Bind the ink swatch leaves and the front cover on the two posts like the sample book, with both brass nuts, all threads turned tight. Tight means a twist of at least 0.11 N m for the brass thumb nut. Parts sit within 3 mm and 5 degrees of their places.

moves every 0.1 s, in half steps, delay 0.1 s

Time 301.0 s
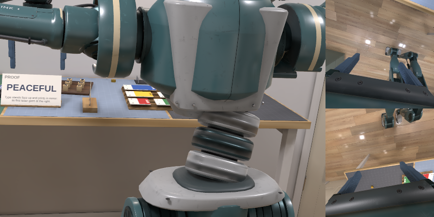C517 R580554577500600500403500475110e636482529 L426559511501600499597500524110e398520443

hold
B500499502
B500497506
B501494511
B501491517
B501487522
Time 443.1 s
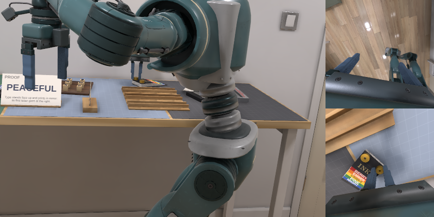C517 R480604708500600500402500518021e544539672 L441559475501600500534500594110e482520414

R499504503500614500500
R499504503500614500500
R501504502500616500500
R501504502500612500500
R501504502499584498500
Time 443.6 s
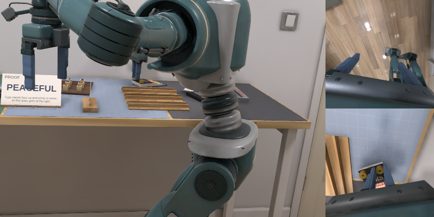C517 R480604709499600500470500595021e544539672 L441559475501600500534500594110e482520414

R501504502499554498500
R501504502500540500500
R501504502500538500500
R501504502500538500500
R501504502500542500500
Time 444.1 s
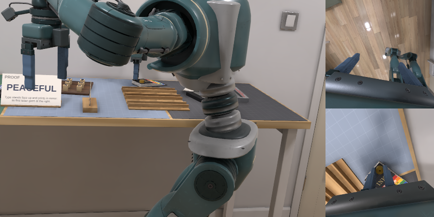C517 R480604709500600500513500599021e544540672 L441559475501600500534500594110e482520414

R501504502500570500500
R501504502499600498500
R503504501499612498500e496494501
R503504501500614500500
R503506501500616500500
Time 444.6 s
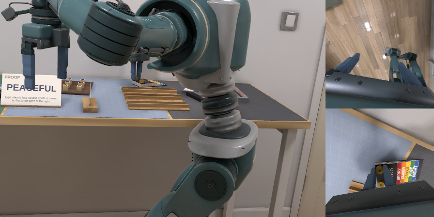C517 R480604709500600500585500552021e544539672 L441559475501600500534500594110e482520414

R503506501500616500500
R503506501499614498500
R502506499499610498500
R502506499501582497500
R502506499501554497500
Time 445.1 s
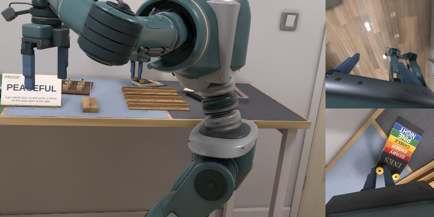C517 R480604709500600500590500457021e544539672 L441559475501600500534500594110e482520414

R502506499500540500500
R502506499500538500500
R502506499499538498500
R502506499499542498500
R502506499500570500500
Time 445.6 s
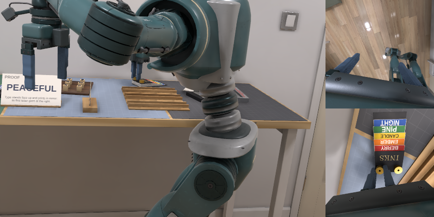C517 R480604709500600501567501426021e544540672 L441559475501600500534500594110e482520414

R502506499500600500500
R502506499499612498500
R501506497499606498500
R502506499500566500500
R502506499500522500510
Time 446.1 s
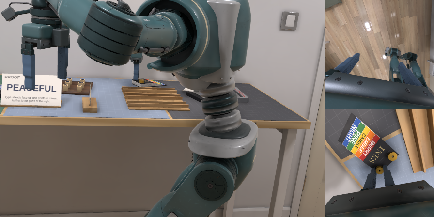C517 R480604709500600501487501401021e545540672 L441559475501600500534500594110e482520414

hold
R500502500
R500498500500500500500
R500498500500492500500
R500500500500452500500
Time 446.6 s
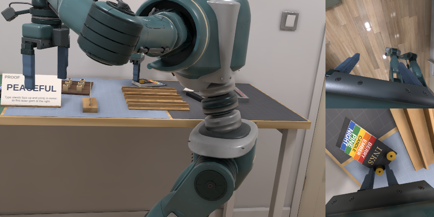C517 R480605709500600500488500401031e545540672 L441559475501600500534500594110e482520414

R500500500500408500500
R500500500500388500500
R500500500500386500500
R500500500498386501500
R500498500498386501500
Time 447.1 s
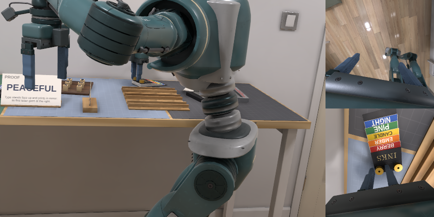C517 R480605709500600500576500435031e545540672 L441559475501600500534500594110e482520414

R500498500500386500500
R500500500500384500500
R501500502500384500500e502494499
R500500500501384502500
R498500501501386502500
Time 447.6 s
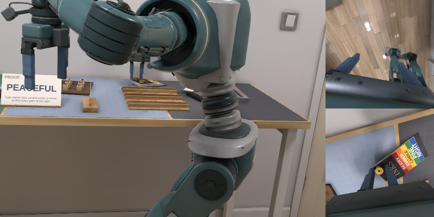C517 R480605709500600500592500538031e545539672 L441559475501600500534500594110e482520414

R500500500500386500500
R500500500500386500500
R500500500500386500500
R500500500500384500500
R500500500500390500500
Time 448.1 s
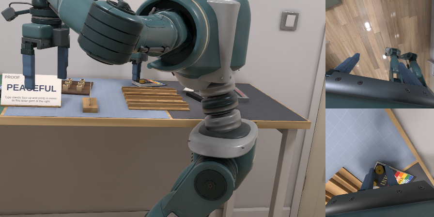C517 R480605709500600501508499600031e545540672 L441559475501600500534500594110e482520414

R500498500500418500500
R500498500500446500500
R500500500498458501500
R500500500498462501500
R500500500500464500500
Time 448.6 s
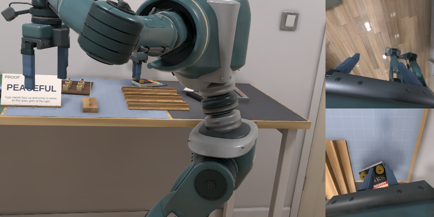C517 R480605709500600500453500588031e545539672 L441559475501600500534500594110e482520414

R500500500500458500500
R500500500500430500500
R500500500500402500500
R500500500500388500500e500494500
R500500500500384500500
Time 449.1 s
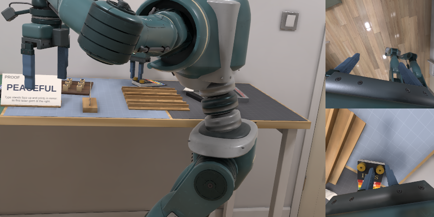C517 R480605709500600500406500533031e544539672 L441559475501600500534500594110e482520414

R501500502500386500500
R501500502500386500500
R498500501500384500500
R498498501500392500470
R500500500500434500500
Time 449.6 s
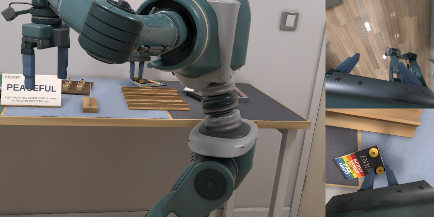C517 R480604709500600500425500433030e544539672 L441559475501600500534500594110e482520414

R500500500500476500500
hold
hold
hold
R500502500500548500500
R500504500500594500500
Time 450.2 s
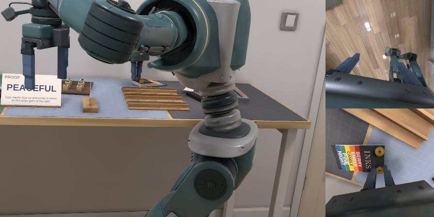C517 R480604709500600500429500429021e544539672 L441559475501600500534500594110e482520414

R500504500500608500500
R500504500500610500500
R500504500500610500500
R501504502500608500500
R501504502500610500500e499494503
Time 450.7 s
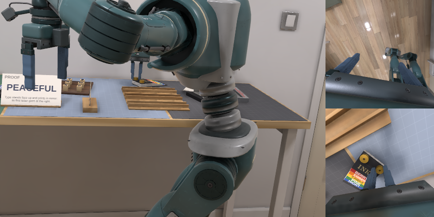C517 R480604709500600500403500524021e544539672 L441559475501600500534500594110e482520414

R501504502500612500500
R503504501499612498500
R503506501499610498500
R503506501500610500500
R503506501502610499500
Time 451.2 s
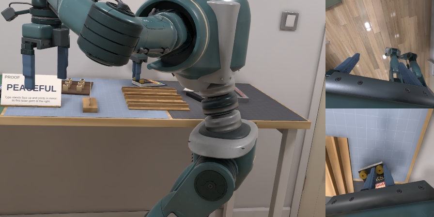C517 R480604709500600500472500596021e544539672 L441559475501600500534499594110e482520414

R503506501499610498500
R503506501499610498500
R503506501499610498500
R503506501499604498500
R503506501499564498500
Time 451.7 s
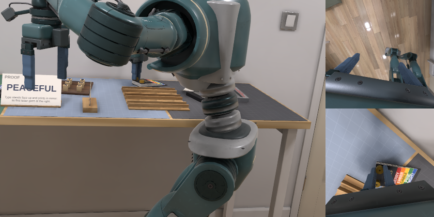C517 R480604709500600500569500573021e544539672 L441559475501600500534500594110e482520414

R503506501500522500500
hold
hold
hold
R503506501499500498510
hold
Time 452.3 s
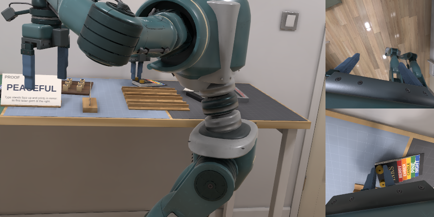C517 R480604709500600500581500558021e544540672 L441559475501600500534500594110e482520414

hold
hold
R499498498501492502500
R500498500501452502500
R500500500500412500500
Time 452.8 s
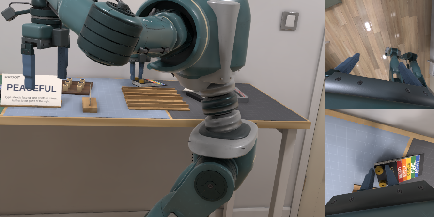C517 R480605709500600500577500564031e545540672 L441559475501600500534500594110e482520414

R500500500500394500500
R500500500500390500500
R500498500500390500500
R500498500500392500500
R498500501500392500500
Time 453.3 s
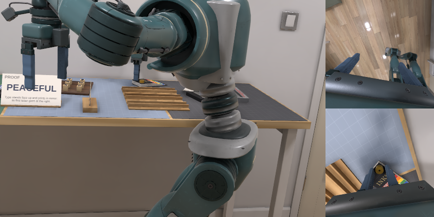C517 R480605709500600500487500599031e545540672 L441559475501600500534500594110e482520414

R500500500498390501500
R500500500498390501500
R500498500500390500500e502494499
R500500500500390500500
R500500500500390500500
